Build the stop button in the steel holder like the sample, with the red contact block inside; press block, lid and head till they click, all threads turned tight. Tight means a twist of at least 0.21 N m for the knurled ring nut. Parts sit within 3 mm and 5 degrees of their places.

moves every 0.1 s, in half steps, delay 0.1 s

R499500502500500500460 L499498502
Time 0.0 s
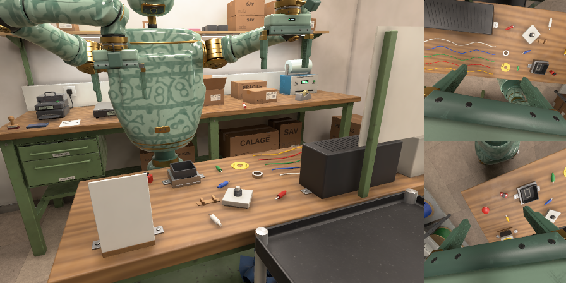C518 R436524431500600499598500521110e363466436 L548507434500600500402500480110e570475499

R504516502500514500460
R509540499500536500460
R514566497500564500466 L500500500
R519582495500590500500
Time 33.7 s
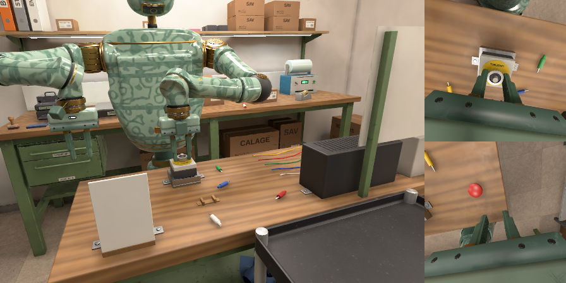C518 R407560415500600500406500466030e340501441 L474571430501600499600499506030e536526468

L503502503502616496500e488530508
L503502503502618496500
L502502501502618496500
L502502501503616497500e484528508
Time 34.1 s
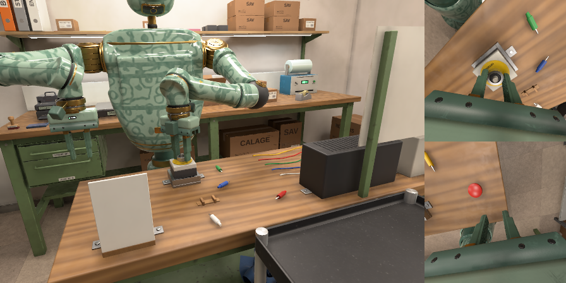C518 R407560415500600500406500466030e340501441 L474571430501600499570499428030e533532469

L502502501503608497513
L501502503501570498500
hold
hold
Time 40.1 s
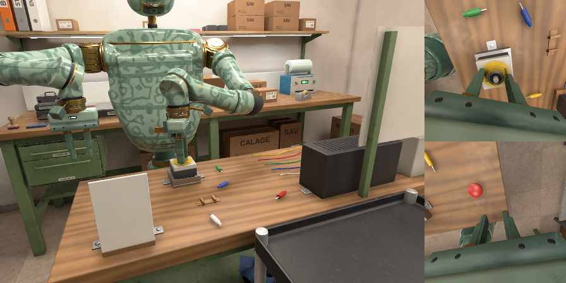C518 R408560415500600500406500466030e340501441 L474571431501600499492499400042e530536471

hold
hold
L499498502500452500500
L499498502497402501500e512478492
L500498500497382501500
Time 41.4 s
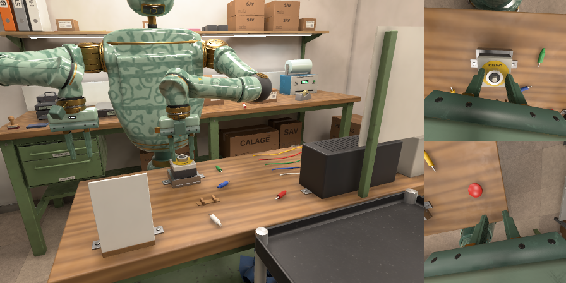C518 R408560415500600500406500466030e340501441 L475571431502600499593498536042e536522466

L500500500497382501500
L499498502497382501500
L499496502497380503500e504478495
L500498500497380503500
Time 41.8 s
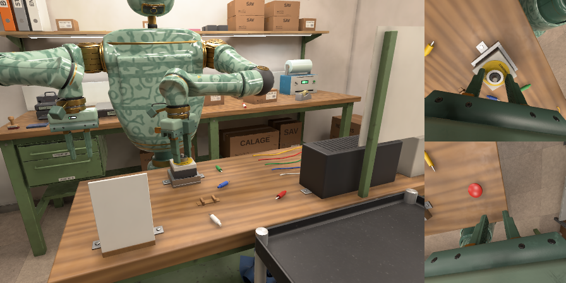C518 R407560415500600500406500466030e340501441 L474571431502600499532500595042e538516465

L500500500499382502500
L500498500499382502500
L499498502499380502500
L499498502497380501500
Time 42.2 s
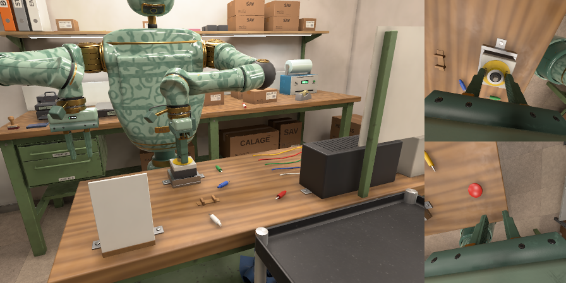C518 R407560415500600500406500466030e340501441 L474571431502600499447501585042e538510464

L500498500497380501500e500478496
L500498500499382502500
L499498502499390502460
L499498502499430502460
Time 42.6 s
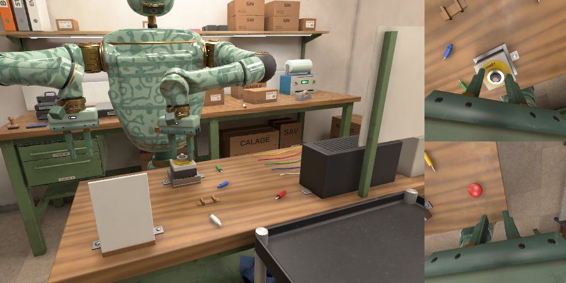C518 R408560415500600500406500466030e340501441 L475571430502600500401502513040e538505462

L502498501499474502469
L502498501500496500500
L499500502500508500500
L499500502501550498500
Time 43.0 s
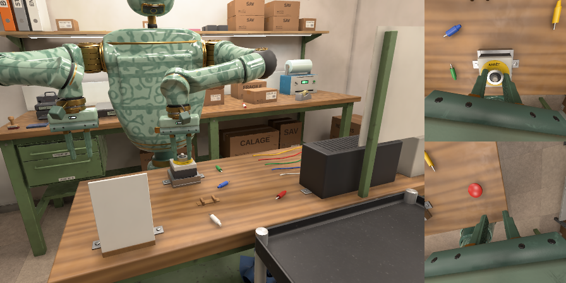C518 R407560415500600500406500466030e340501441 L474571431501600500400501492030e538504462

L501500503501594498500
L501500503503616499500
L502498501503620499500e501532507
L502500501503620499500
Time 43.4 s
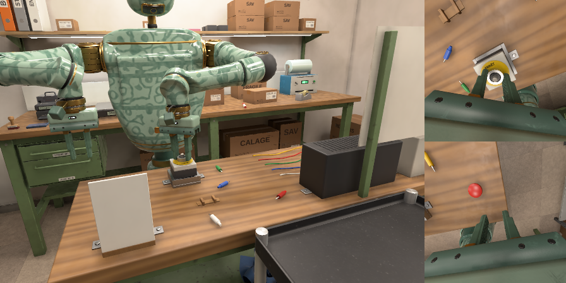C518 R407560415500600500406500466030e340501441 L474571431501600499418501557030e538509464

L501500503501620498500
L501500503502618496500
L501500503503620497500
L501500503503620497500e493530506
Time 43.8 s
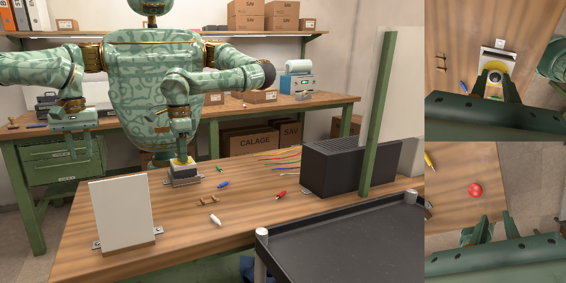C518 R407560415500600500406500466030e340501441 L474571430501600499492501600030e538515465

L501500503503620499500
L501500503503620499500
L501500503503620497500
L501500503503620497500e491528505
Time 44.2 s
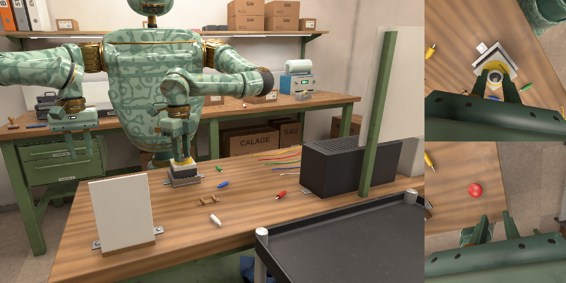C518 R407560415500600500406500466030e340500441 L474571430501600499572500569030e537521466

L501500503503620497500
L501500503503620497500
L503500503502622496500
L503500503502620496500e488530508
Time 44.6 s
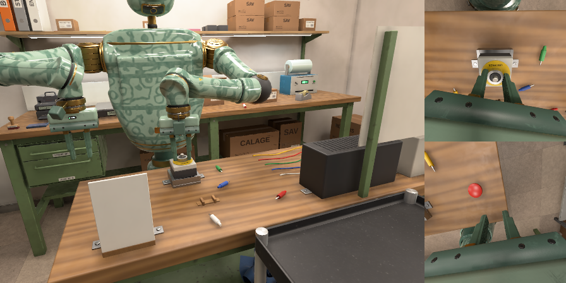C518 R407560415500600500406500466030e340501441 L474571430501600499599499487030e535526468

L501500503502620496500
L501500503503620497500
L502500501503620497500
L501500503503620497500e482530512
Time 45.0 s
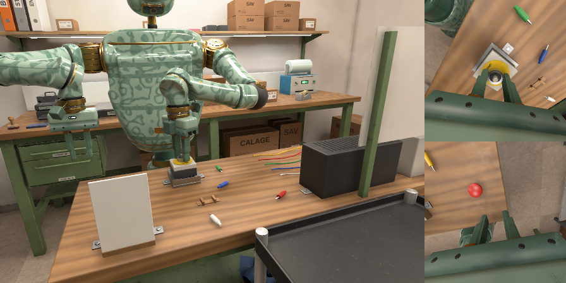C518 R407560415500600500406500466030e340501441 L474571430501600499553499415030e533532470

L501500503503612499513
L501500503503570499500
L501500503501526498500
hold
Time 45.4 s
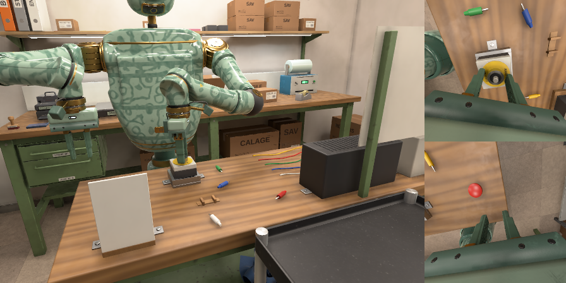C518 R408560415500600500406500466030e340501441 L475571431501600499491500400043e530536471

L500500500500500500500
hold
hold
L499498502500452500500
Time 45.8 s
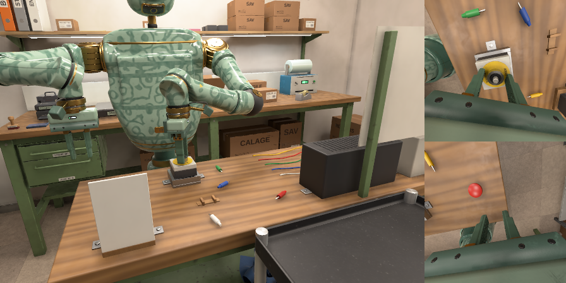C518 R408560415500600500406500466030e340501441 L475571431502600499490499400043e530537471

L499498502497406501500
L500498500497386501500e515476491
L500498500497384501500
L500498500497384501500
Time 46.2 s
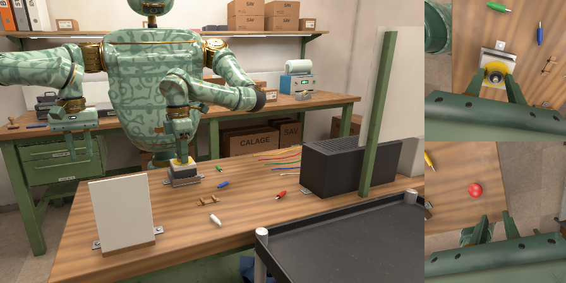C518 R408560415500600500406500466030e340501441 L474571431502600499553499415043e533531469

L500498500497386501500
L499498502499386502500e509476493
L502498501497384501500
L500498500497384501500
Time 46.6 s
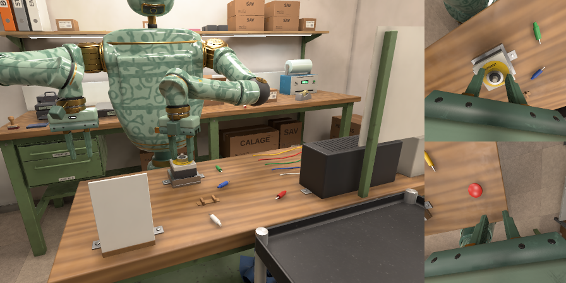C518 R407560415500600500406500466030e340501441 L474571431502600500599498484043e535525467

L500498500497386501500
L500498500497386501500e507478494
L499498502497386501500
L499498502499386502500
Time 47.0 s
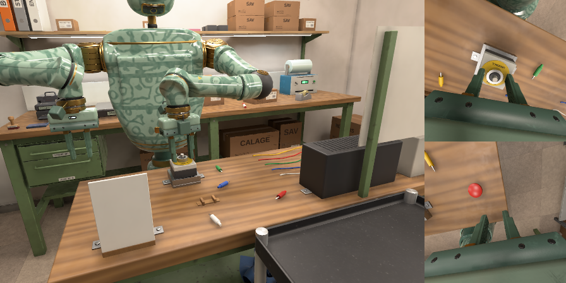C518 R407560415500600500406500466030e340501441 L474571431502600499577499564043e537520466

L500498500499386502500
L502500501497384501500
L502498501497384501500e504480495
L500498500497386501500
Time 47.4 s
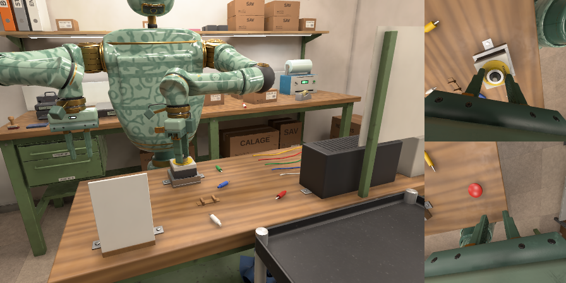C518 R407560415500600500406500466030e340501441 L475571431502600499502501600043e538514464

L500498500499386502500
L499498502499386502500
L499498502497386501500
L497498501497386501500
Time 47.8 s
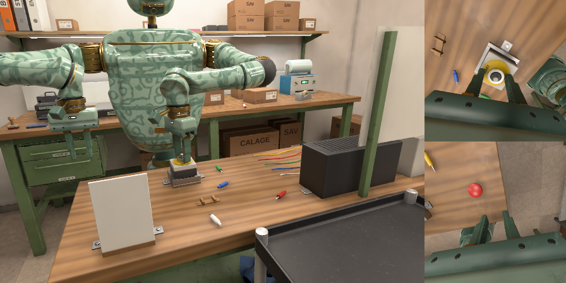C518 R407560415500600500406500466030e340501441 L475571431502600499427502568043e538508463

L500498500498384504500e499480497
L500498500498384504500
L501498503497394501460
L499498502500434500460
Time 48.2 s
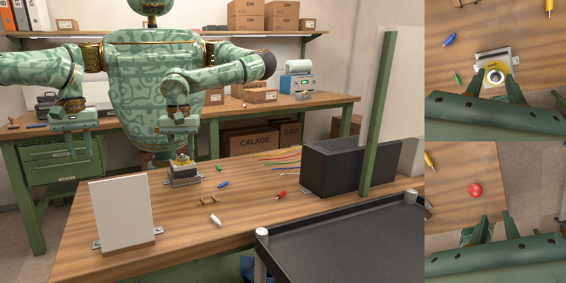C518 R408560415500600500406500466030e340501441 L474571430501600499401501489040e538503462

L500500500500476500470
L500500500500496500500
L501500503500508500500
L501500503500548500500
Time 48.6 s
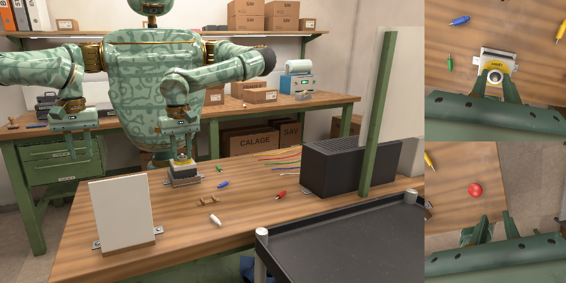C518 R408560415500600500406500466030e340501441 L474571430502600500404502471030e537502462

L499500502502592501500
L500500500503612499500e502532505
L502500501503616499500
L501500503501618498500
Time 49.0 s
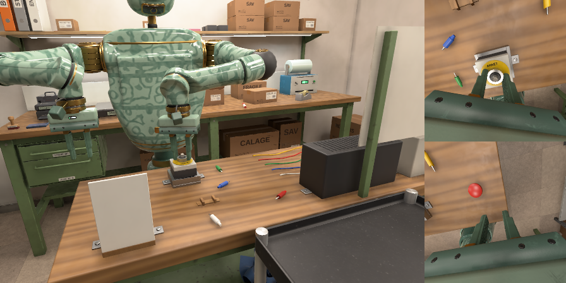C518 R407560415500600500406500466030e340501441 L474571430501600499407501535030e538508463

L501500503501616498500
L501500503503616497500
L502500501503618497500e496528505
L502500501502618496500
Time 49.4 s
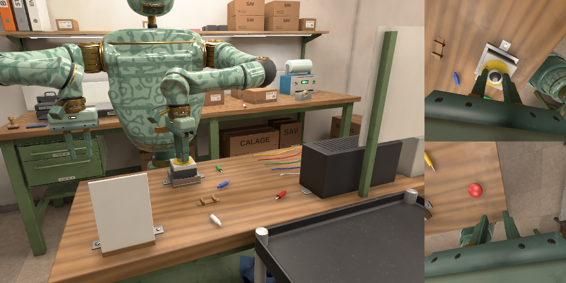C518 R407560415500600500406500466030e340501441 L474571431501600499466501594030e538513464

L501500503501616498500
L501500503503616499500
L501500503503618497500e493530506
L501500503503618497500
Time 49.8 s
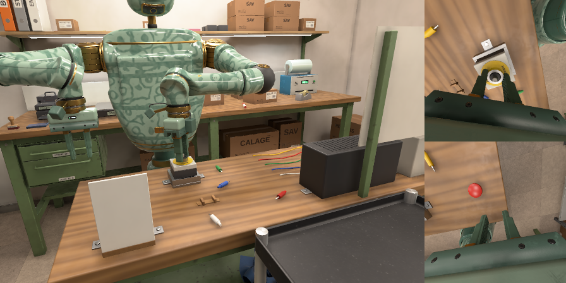C518 R407560415500600500406500466030e340501441 L474571430501600499550500587030e537519466

L501500503503616497500
L501500503503616499500
L501500503503616497500
L501500503503616497500e488528508
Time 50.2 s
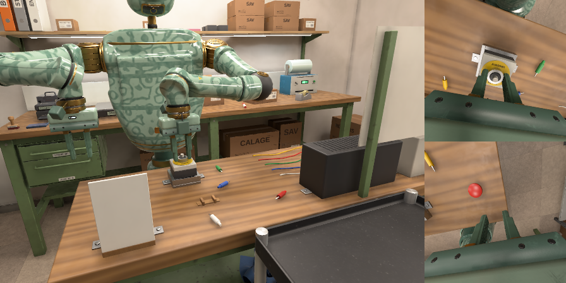C518 R407560415500600500406500466030e340501441 L474571430501600498598500518030e536524467

L503500503503616497500
L503500503503616497500
L501502503502614496500
L501502503502602496500e488526508
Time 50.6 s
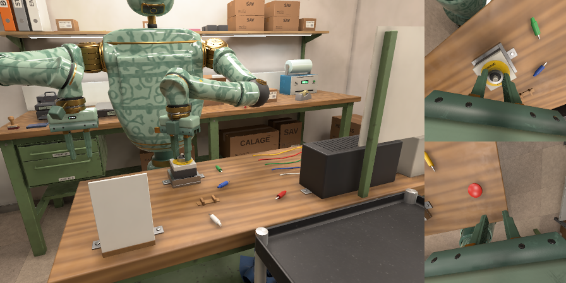C518 R407560415500600500406500466030e340501441 L474571430501600499578499437030e534530469

L501500503503584499500
L502502501503548499500
L501500503501518498500
hold
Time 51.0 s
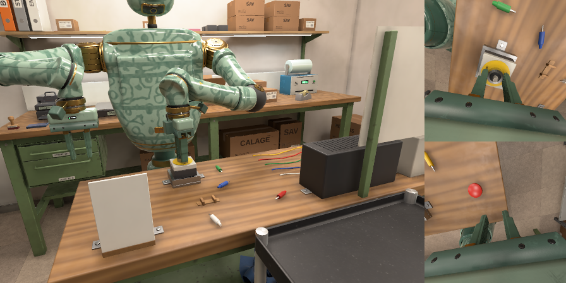C518 R407560415500600500406500466030e340501441 L474571430501600500540499408030e532533470

L501500503500502500500
hold
hold
L501500503501520498500
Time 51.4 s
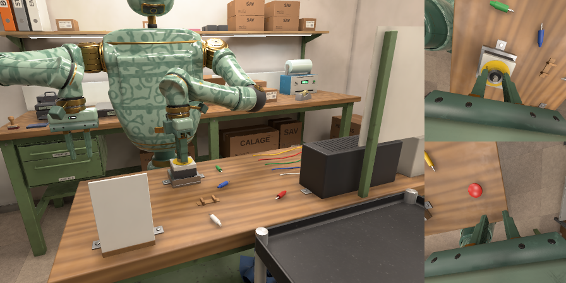C518 R407560415500600500406500466030e340501441 L474571430501600499539499408030e532533470

L501500503501536498500
L501500503500528500500
L501500503500512500500
hold
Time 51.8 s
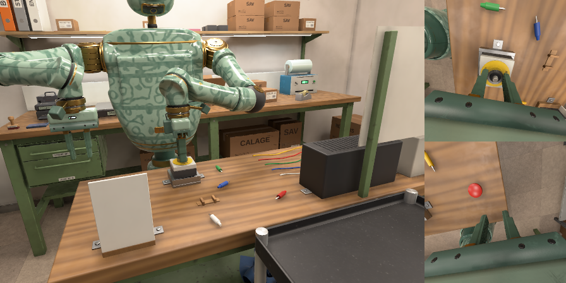C518 R407560415500600500406500466030e340501441 L474571430501600499523499403030e532534470

hold
L501500503500502500516
hold
hold
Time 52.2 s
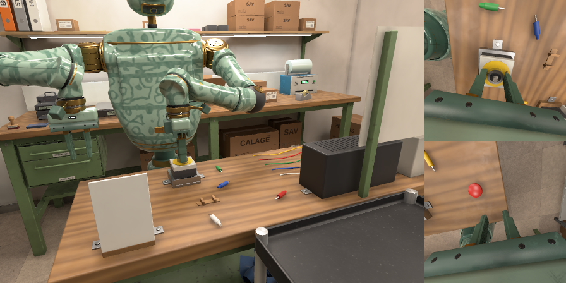C518 R408560415500600500406500466030e340501441 L474571431501600499523499403046e532534470

hold
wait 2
R522518490500488500528 L501472503
R545538480500476500500 L506446502
R562554472500468500500 L528444505500492500500
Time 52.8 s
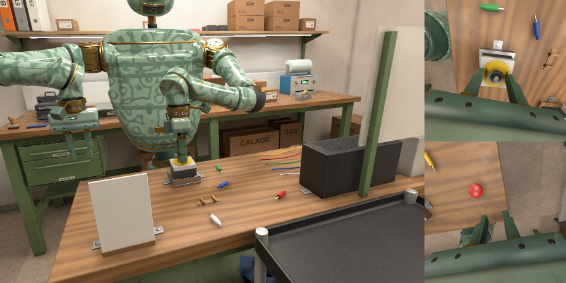C518 R410563414500600500408500461054e345502438 L475567431501600499522498402046e534529468

R564562471500464500500 L554460512502482501500
R551560478500466500500 L579478518502472501500e567480532
R531552487498472499500 L595490522500464500500e575492549
R515528495499484497500 L601498523500462500500
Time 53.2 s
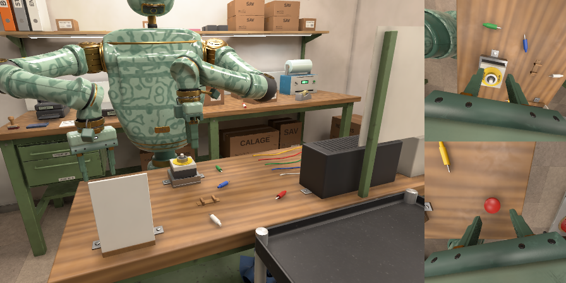C518 R422575408499600501420500440058e356508433 L488560433501600499537499407046e547524474

R504510500 L601500523502462501500
R500500500498498499500 L603500524502460501500
L603500524500460500500
R499498502500500500500 L601502523500462500500
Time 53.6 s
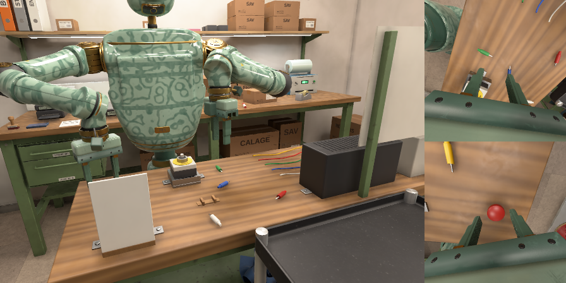C518 R423578408500600500423500436058e357509433 L509560438501600500562499421046e562521489

L601502523502462501500
L601500523502462501500
L597500521500464500500
L582500517501474498500
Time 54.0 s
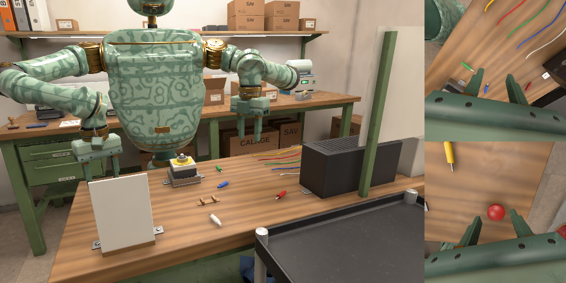C518 R423578408500600500423500436058e357509433 L531560443500600500581500442046e571518504

L561500515501484498500e514498538
L532500507500492500500e507500520
Le501500507
L500498500
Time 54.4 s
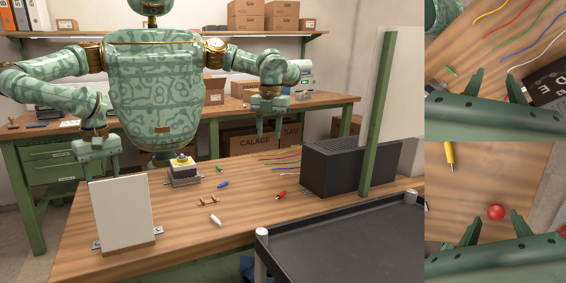C518 R423578408500600500423500436058e357509433 L542560445500600500587500451046e573517509

hold
hold
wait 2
L497500501
hold
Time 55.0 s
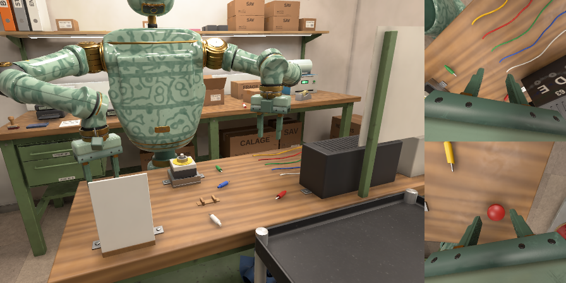C518 R423578408500600500423500436058e357509433 L542560445500600500587500451046e573517509

hold
hold
R498514499
R496530500
